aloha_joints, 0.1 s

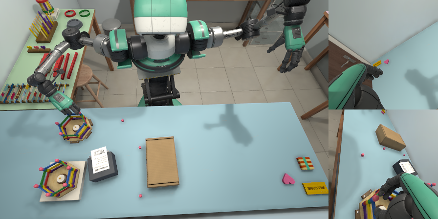R joints 108 131 -91 112 120 -78 -65, 263 -511 122, 2 -1 -100, 71 70 1, 24, tips 15 27 125, 23 66 125, 7 66 126, -10 41 66, -21 39 59. L joints 111 94 -45 105 96 -106 13, 359 458 400, 1 0 -100, -100 0 -1, 96, tips 15 12 123, 21 -106 124, 4 -106 125, -13 -107 122, -28 -104 102. Torso joints 194. Base. Camera 780 -130 912, -47 11 -88, 20 98 1
[1.932, 1.633, -0.787, 1.828, 1.681, -1.854, 0.224, 1.00, 0.015, 0.012, 0.123, 0.021, -0.106, 0.124, 0.004, -0.106, 0.125, -0.013, -0.107, 0.122, -0.028, -0.104, 0.102, 1.892, 2.287, -1.592, 1.962, 2.100, -1.370, -1.139, 0.25, 0.015, 0.027, 0.125, 0.023, 0.066, 0.125, 0.007, 0.066, 0.126, -0.010, 0.041, 0.066, -0.021, 0.039, 0.059, 0.194, 0.000, 0.000, 0.000]

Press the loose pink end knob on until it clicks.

[1.932, 1.633, -0.788, 1.828, 1.681, -1.853, 0.223, 1.00, 0.015, 0.012, 0.123, 0.021, -0.106, 0.124, 0.004, -0.106, 0.125, -0.013, -0.107, 0.122, -0.028, -0.104, 0.102, 1.891, 2.289, -1.597, 1.946, 2.102, -1.376, -1.156, 0.25, 0.015, 0.027, 0.125, 0.023, 0.066, 0.125, 0.007, 0.066, 0.126, -0.010, 0.040, 0.066, -0.021, 0.040, 0.059, 0.194, 0.000, 0.000, 0.000]
